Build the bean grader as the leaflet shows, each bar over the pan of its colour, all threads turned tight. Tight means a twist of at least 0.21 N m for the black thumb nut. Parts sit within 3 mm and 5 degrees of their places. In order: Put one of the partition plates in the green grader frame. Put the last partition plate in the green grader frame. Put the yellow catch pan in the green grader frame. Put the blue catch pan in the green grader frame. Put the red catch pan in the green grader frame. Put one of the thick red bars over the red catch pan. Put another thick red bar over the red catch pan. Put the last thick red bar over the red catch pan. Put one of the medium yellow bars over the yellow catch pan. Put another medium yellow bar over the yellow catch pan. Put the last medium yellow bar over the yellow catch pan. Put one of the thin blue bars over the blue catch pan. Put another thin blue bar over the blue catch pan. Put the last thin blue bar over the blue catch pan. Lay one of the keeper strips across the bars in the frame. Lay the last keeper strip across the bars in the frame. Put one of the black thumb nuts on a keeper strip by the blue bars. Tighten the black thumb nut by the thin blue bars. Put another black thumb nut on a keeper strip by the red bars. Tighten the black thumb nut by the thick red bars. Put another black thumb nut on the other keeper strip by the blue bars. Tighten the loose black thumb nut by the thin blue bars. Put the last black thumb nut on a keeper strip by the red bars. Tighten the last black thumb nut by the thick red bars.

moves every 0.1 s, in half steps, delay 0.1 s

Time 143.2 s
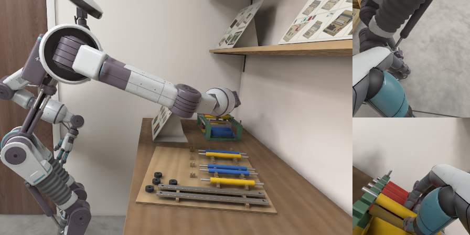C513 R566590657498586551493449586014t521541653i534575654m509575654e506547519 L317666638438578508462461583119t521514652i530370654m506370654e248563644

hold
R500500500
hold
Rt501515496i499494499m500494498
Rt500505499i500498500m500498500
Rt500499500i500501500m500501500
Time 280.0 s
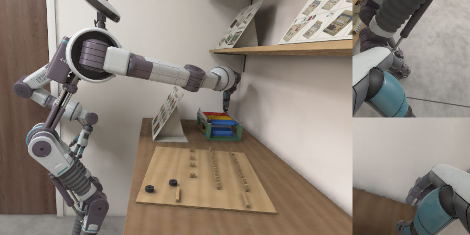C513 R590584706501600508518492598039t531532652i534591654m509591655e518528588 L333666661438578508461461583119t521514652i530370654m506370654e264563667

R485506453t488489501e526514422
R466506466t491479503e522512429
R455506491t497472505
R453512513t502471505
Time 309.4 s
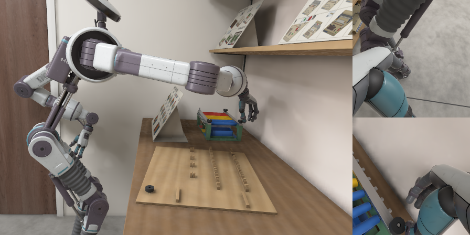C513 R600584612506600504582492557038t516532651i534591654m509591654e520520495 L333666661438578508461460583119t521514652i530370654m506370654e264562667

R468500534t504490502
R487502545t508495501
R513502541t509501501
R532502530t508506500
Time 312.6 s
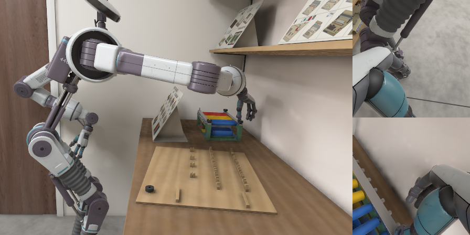C513 R602584621506600504582493557047t531523654i534591654m509591654e523520503 L333666661438578508461461583119t521514652i530370654m506370654e264563666

R491504448t491502500e485492455
R467506458t490494501
R445504479t492488502
R436502496t497483502
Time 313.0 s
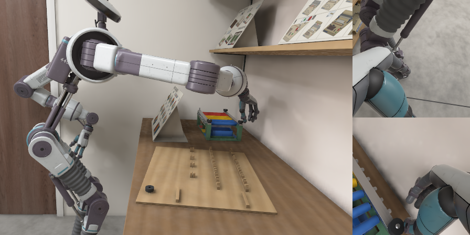C513 R600584612506600504582492556032t518539651i534591654m509591654e521519495 L333666661437578508461460583119t521514652i530370654m506370654e264563667

R454500505t502484502
R482500505t504491501
Rt504499500
Rt503503500
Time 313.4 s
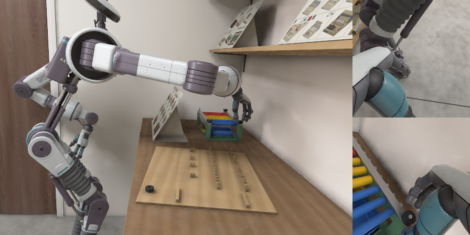C513 R592583613507600504582492557050t518521653i534591654m509591654e519520491 L333666661438578508461461583119t521514652i530370654m506370654e264563667

Rt502504500
Rt501503500
R496500498498500504500t501503500i500497500m500497500
R496504496493500510500t501501500i500501500m499500500
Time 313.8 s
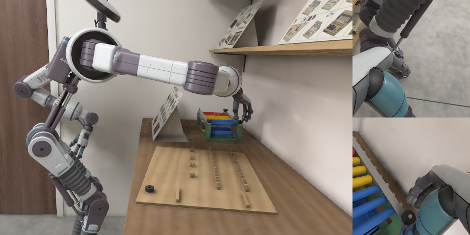C513 R592584612506600504582493557046t521525653i534591654m509591654e519520491 L333666661438578508461460583119t521514652i530370654m506370654e264563667

R498506496493486510500t501508499i500497500m500497499
R500504498494460506500t500501500i500499500m500499500
R500500498498440502500t500501500i500499500m500499500e500492498
R502498498500436500500t500508498i499496499m500496499
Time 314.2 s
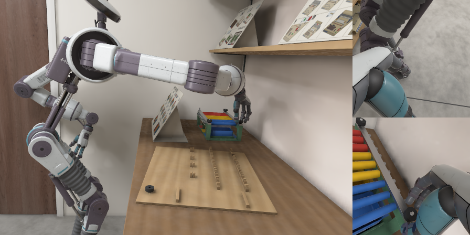C513 R591585612500600500570500571039t522529653i534588654m509589654e520519493 L333666661438578508461461583119t521514652i530370654m506370654e264563667

R502498498502448500500t500501500i500498500m500498500
R502500500502472502500t500504500
Rt500496501i501502501m500501501
Ri500500501m500500501
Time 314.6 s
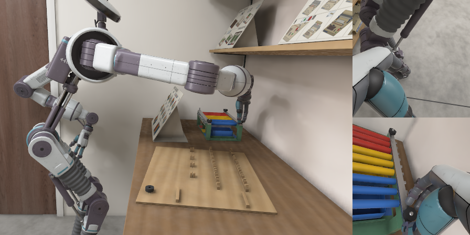C513 R592584612501600500546499589034t521532653i534586654m509587654e520519493 L333666661438578508461460583119t521514652i530370654m506370654e264563667

R498500500500500500500
R500500500500488500500t500503500i500497500m500497500
R500502500500462500500t500507500i500494499m500494499
R502502498500442500500t500510500i500493499m500494499
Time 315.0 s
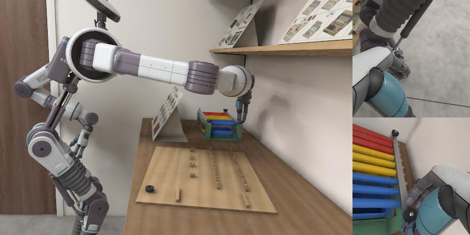C513 R592584611500600500540499592034t522531653i534586655m509586655e520520494 L333666661438578508461461583119t521514652i530370654m506370654e264563667

R502500500500434500500t500504500i500494500m500495500e515520543
R502500502500432502500t500503500i500496500m500496500
R502500502500432502500t500499500i499500500m500501500
R500500502500444502500t501509498i499496499m500497499e518508559
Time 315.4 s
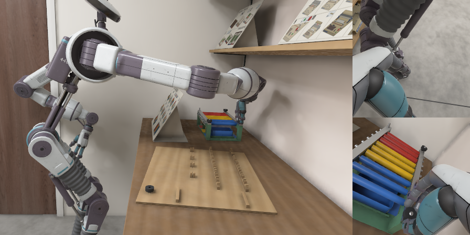C513 R592584611501600501488499599023t522536653i534580655m509580654e523525504 L333666661438578508461460583119t521514652i530370654m506370654e264563667

R500500502498470500500t502520494i499492497m499493497
Rt502526491i499488496m499489496
Rt501523492i499490497
Ri498490497m500490496
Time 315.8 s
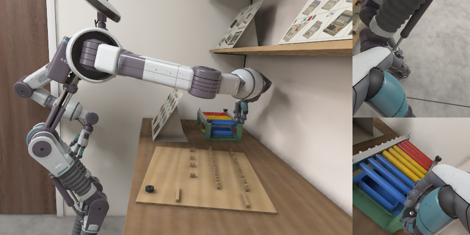C513 R592585611501600501475499597019t523539653i534578654m508579654e524525508 L333666661438578508461460583119t521514652i530370654m506370654e264563667

hold
Rt501521493
R498498502500510500500t500520494m500491497
R498498502500534500500i499491498
R498498500500554500500t500519494m500492497
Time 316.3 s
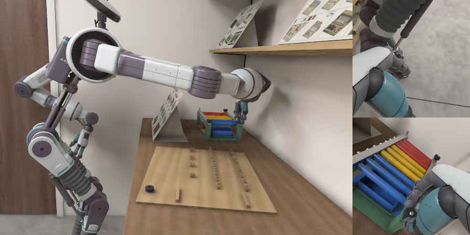C513 R592585611500600500485500599019t522539653i533577654m509579654e523525506 L333666661438578508461461583119t521514652i530370654m506370654e264563667

R498498500500562500500t501519494i499493498e485480445
R500498500502562500500t502518495m500493497
R500498500502562498500t503516495i499494498
R498498500502562498500
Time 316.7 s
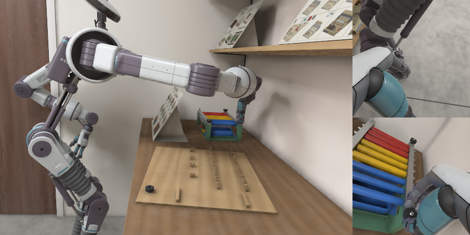C513 R592585611500600500524500597019t521539653i534577654m509579654e521522498 L333666661438578508461461583119t521514652i530370654m506370654e264563667

R498498500500562500500m499493498
R498498502500562500500t502515496e497476488
R498498502500562498500
R498498502500562498500
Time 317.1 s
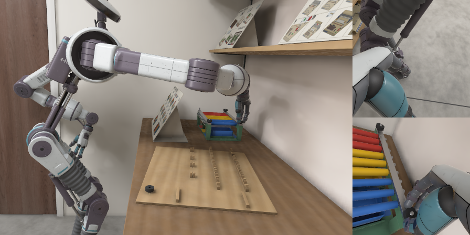C513 R591585612500600500568500573019t521539653i534578654m508579654e520516493 L333666661438578508461460583119t521514652i530370654m506370654e264563667

R500500502500562500500
R500498502500562500500i499494498
R500498500498564500500t503514496m500494497e512498529
R500500500498564498500
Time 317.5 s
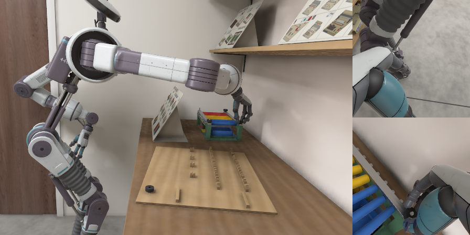C513 R591585612499600501591500542019t521539653i534578654m508579654e520517495 L333666661438578508461460583119t521514652i530370654m506370654e264563667

R500498502498562498500
R500498502498562500500e517502551
R500498502496562500500
R500498502496564500500t503515495
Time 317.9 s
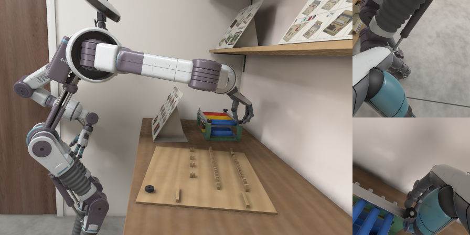C513 R591585612500600502600501493019t521539653i534578654m508579654e524518505 L333666661438578508461460583119t521514652i530370654m506370654e264563667

R500498500498564500500e518504567
R500498500498562500500
R500498500496562502500t503516495i498493498m500493497
R500498500496564502500t504518495i498492498m500492497
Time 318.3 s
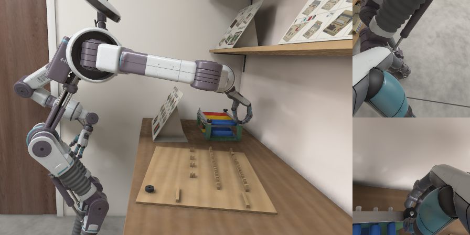C513 R591585612500600502589501455019t521539652i534578654m508579653e526519514 L333666661438578508461460583119t521514652i530370654m506370654e264563667

R500498500496564502500e508508570
R498498500496552500500
R498498500496528500500
Rt506516495
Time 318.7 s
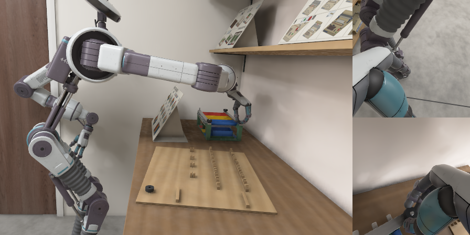C513 R592585613500600501565501424018t519540652i534577654m509579654e528521527 L333666661437578508461461583119t521514652i530370654m506370654e264563667

hold
Rt507515496i498493498
Rt504508498i499496499m500496499
Rt500501500i500499500m500499500
Rt500499500i500501500m500501500
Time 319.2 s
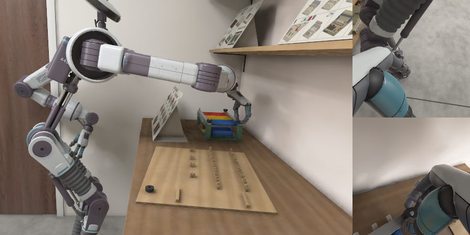C513 R592585612500600500564500423021t519538653i534578655m509580654e528522529 L333666661438578508461461583119t521514652i530370654m506370654e264563667

hold
Rt500500499i499501500m500501500
Rt500499500i499501500m500501500
Rt500496500i500504500m500504500
Rt501492500i500507499m500506500
Rt502493500i500507499
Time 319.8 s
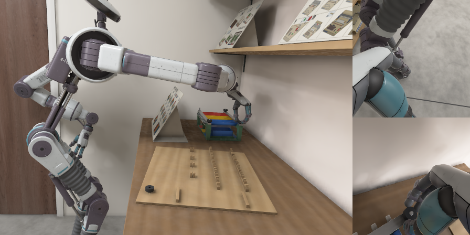C513 R591585612499600500564500423029t519534653i534583654m509584654e528522529 L333666661438578508461461583119t521514652i530370654m506370654e264563667

Ri500504500m500502500
Ri500501501
Ri500499501
hold
Rt501500501
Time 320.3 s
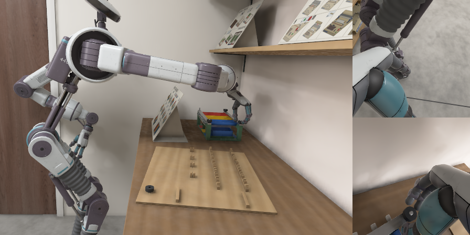C513 R591585612499600500564500423036t521529653i534586655m509586654e528522529 L333666661438578508461461583119t521514652i530370654m506370654e264563667

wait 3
R498472496
R493448488502498500500
R479448457502486500500e494472432
R464474426500472502500e486474393
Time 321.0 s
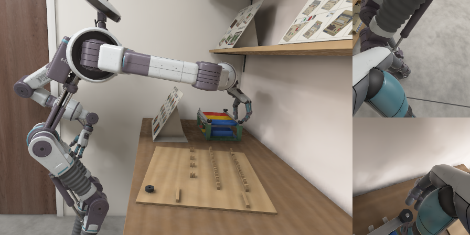C513 R591578611500600501565501424036t522530654i534586655m509586654e528518523 L333666661438578508461461583119t521514652i530370654m506370654e264562667

R456494404500464502500
R452506399500462502500
R450514399500462502500
R450514401500462502500
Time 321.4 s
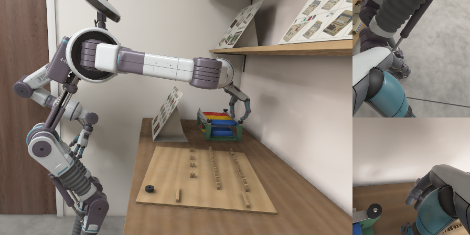C513 R582576594500600500580500440036t522530654i534586655m509586654e523516502 L333666661438578508461461583119t521514652i530370654m506370654e264563667

R448514401500462502500e434490366
R446514401500462502500e424486366
R446514401500462502500e416486375
R446514401502462502500
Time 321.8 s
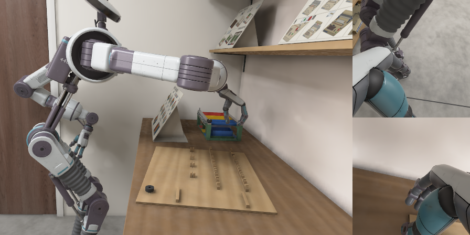C513 R570579571500600500595500468036t522530654i534586655m509586654e506514468 L333666661438578508461461583119t521514652i530370654m506370654e264562667

R446514403502464502500
R444514403500464500500
R444514403500462500500
R442514403502462502500
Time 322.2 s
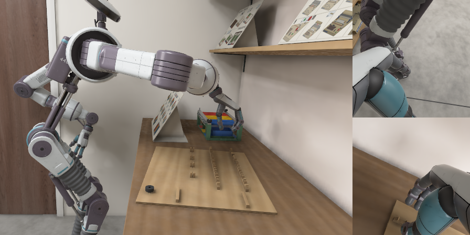C513 R559582551501600499600499495036t522530654i534586655m509586654e483512445 L333666661438578508461461583119t521514652i530370654m506370654e264562667

R442512403502462502500
R442512403502464502500
R440514405502464502500e368474436
R440514407502462502500e367474446
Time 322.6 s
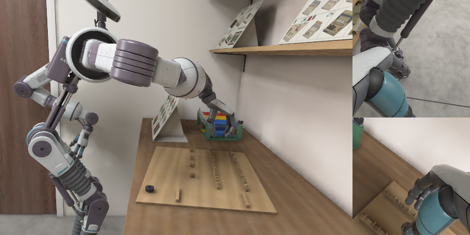C513 R548584534501600499598499519036t522530654i534586655m509586654e463507432 L333666661438578508461461583119t521514652i530370654m506370654e264562667

R438512407502462502500e371470458
R438512407500462502500e376466465
R436514408500462502500
R435516410502464502500
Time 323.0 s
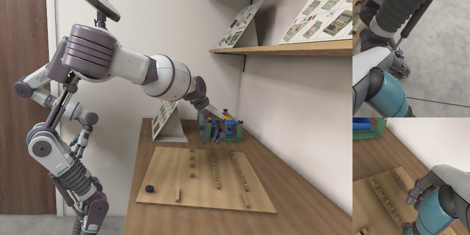C513 R535586515501600499589500545036t522530654i534586655m509586654e436501423 L333666661438578508461461583119t521514652i530370654m506370654e264562667

R437510414502466502500e405456492
R439510417502466502500e414470495
R439512419500466502500e422486499
R437512420500466502500e420504499
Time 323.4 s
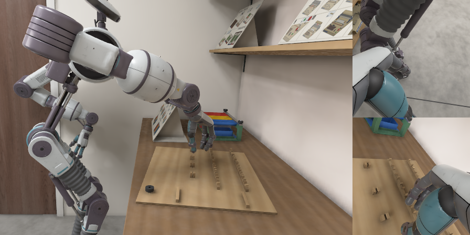C513 R522588498501600499575499566036t522530654i534586655m509586654e416493421 L333666661438578508461461583119t521514652i530370654m506370654e264562667

R433512420500464502500e420522501
R429512418500464502500e418532503
R427512416500462504500e424534505
R429510416500462504500e432532506
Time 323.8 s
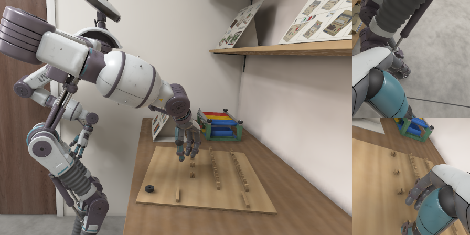C513 R506591479502600499553500585036t522530654i534586655m509586654e393498421 L333666661438578508461461583119t521514652i530370654m506370654e264562667

R429512416500462504500
R429514416500462504500
R429512416500462504500
R429512416500462502500
